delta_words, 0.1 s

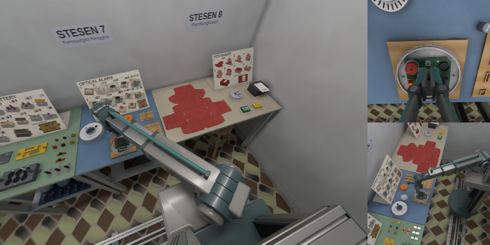R -431 747 453, 1 100 0, 93 0 36, 5. Base. Camera 830, 0 81 59, 100 0 0

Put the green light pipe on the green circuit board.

R left 3 down 16 away 2 cw 1 tipleft 1 close 5 B500500500
